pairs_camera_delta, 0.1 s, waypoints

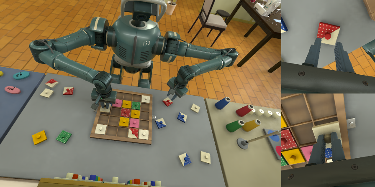R -189 67 706, -17 57 80, -98 -15 -10, 13. L 186 18 806, -17 56 81, -59 -72 37, 28. Base. Camera 704, 16 -56 -81

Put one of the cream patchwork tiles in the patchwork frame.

R: position x=-2 y=+6 z=+8 grip=-13 | L: position x=-2 y=+8 z=+12 rotation rx=-0.4 ry=+0.2 rz=+1.0 | base forward=+0 left=+0 turn_left=+0.0
